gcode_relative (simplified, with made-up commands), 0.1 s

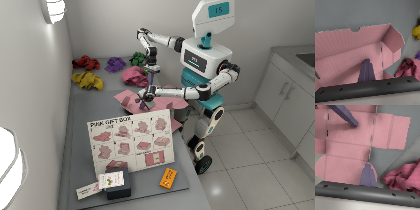R 364 -193 965, 10 12 -99, 13 -99 -10, 0. L 528 -79 909, -9 -50 -86, 10 -86 49, 0. Base. Camera 1261 909 1932, -52 -58 -63, -78 63 6

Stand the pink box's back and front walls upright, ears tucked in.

T1 G91 G1 X-0.5 Y-0.2 Z-8.8
